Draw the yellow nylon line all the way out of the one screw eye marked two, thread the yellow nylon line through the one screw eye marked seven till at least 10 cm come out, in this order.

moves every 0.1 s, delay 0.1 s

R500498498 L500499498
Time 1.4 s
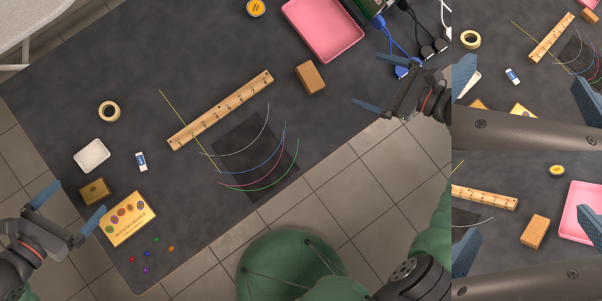C584 R582701316425547547547486587110e698774268 L422691247543553573589488456110e399754123

R500497499 L500497498
R500493499e500493501 L500494499e501496502
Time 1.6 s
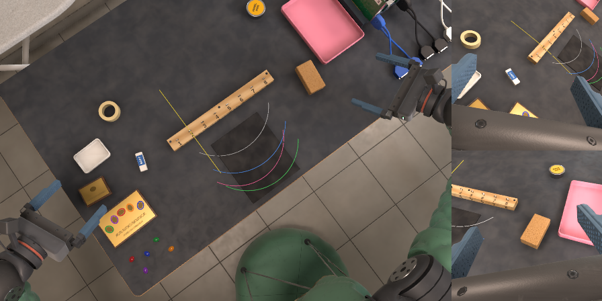C584 R582701316425547547547486587110e698774268 L422691247543553573589488456110e399754123

R500488498e500488501 L500489499e501491502
R500484498e501484500 L500484498e501487501
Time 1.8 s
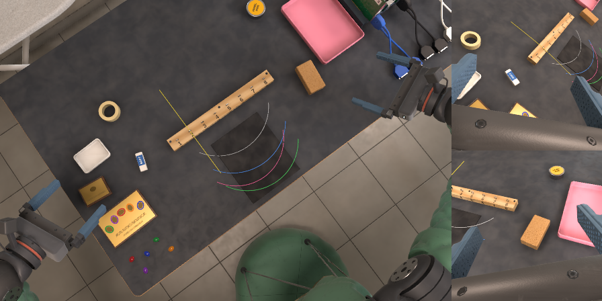C584 R582699316425547547547486587110e698773268 L422689247543553573589487456110e399753123

R501480498e501480501 L500480498e501483502
R501475499e501475503 L500476498e500479503
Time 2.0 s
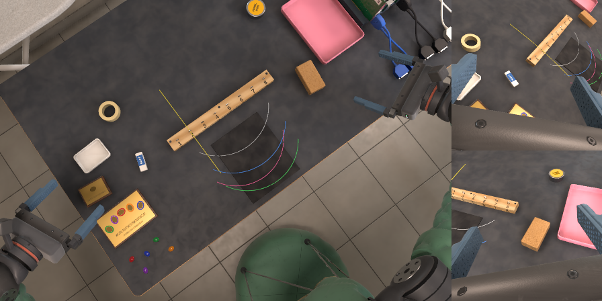C584 R582696316425547547547486587110e698769268 L422685247543553573589487456110e399750123

R500472499e501472506 L500472498e499477504
R500474499e501474505 L500475499e500479503
